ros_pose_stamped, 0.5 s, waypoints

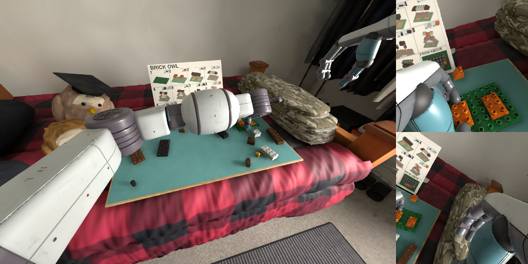R 634 -535 314, 0 0 -100, 100 0 0, 45, tips 22 25 153, 34 90 155, 10 91 154. L 764 -322 42, 11 -26 -96, -97 -25 -4, 25, tips 25 -27 134, 25 -88 136, 9 -56 79. Camera 263 -14 478, 73 -12 -68, -16 -99 0
right_pose: {position: {x: 0.6341, y: -0.5355, z: 0.3139}, orientation: {x: -0.707, y: -0.707, z: 0.000, w: 0.000}}
right_gripper: {position: 0.0451}
right_thumb: {thumb_x: 0.0216, thumb_y: 0.0251, thumb_z: 0.1530}
right_index: {index_x: 0.0337, index_y: 0.0903, index_z: 0.1549}
right_middle: {middle_x: 0.0096, middle_y: 0.0909, middle_z: 0.1544}
left_pose: {position: {x: 0.7639, y: -0.3220, z: 0.0420}, orientation: {x: 0.780, y: -0.609, z: 0.125, w: 0.069}}
left_gripper: {position: 0.0247}
left_thumb: {thumb_x: 0.0246, thumb_y: -0.0268, thumb_z: 0.1336}
left_index: {index_x: 0.0251, index_y: -0.0880, index_z: 0.1361}
left_middle: {middle_x: 0.0086, middle_y: -0.0558, middle_z: 0.0789}

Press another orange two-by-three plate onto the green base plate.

right_pose: {position: {x: 0.6344, y: -0.5349, z: 0.3141}, orientation: {x: -0.707, y: -0.707, z: 0.000, w: 0.000}}
right_gripper: {position: 0.0452}
right_thumb: {thumb_x: 0.0216, thumb_y: 0.0250, thumb_z: 0.1534}
right_index: {index_x: 0.0337, index_y: 0.0911, index_z: 0.1549}
right_middle: {middle_x: 0.0086, middle_y: 0.0904, middle_z: 0.1545}
left_pose: {position: {x: 0.7636, y: -0.3220, z: 0.0305}, orientation: {x: 0.777, y: -0.609, z: 0.142, w: 0.077}}
left_gripper: {position: 0.0096}
left_thumb: {thumb_x: 0.0244, thumb_y: -0.0305, thumb_z: 0.1318}
left_index: {index_x: 0.0261, index_y: -0.0820, index_z: 0.1331}
left_middle: {middle_x: 0.0086, middle_y: -0.0558, middle_z: 0.0788}
